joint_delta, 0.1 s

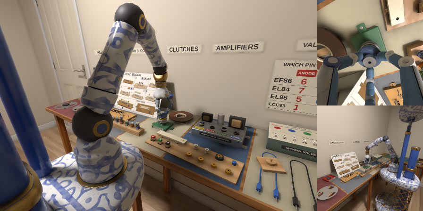R joints 8 27 20 104 -12 51 -109, 506 60 874, 0 0 -100, -60 80 0, 34, tips 0 -25 146, 22 13 146, -22 13 146. Torso joints 459. Base. Camera -156 -399 1220, 76 55 -35, 57 -82 -4

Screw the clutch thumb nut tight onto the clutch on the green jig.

R547508562502462504267501t500500500i500500500m500500500 B500500500
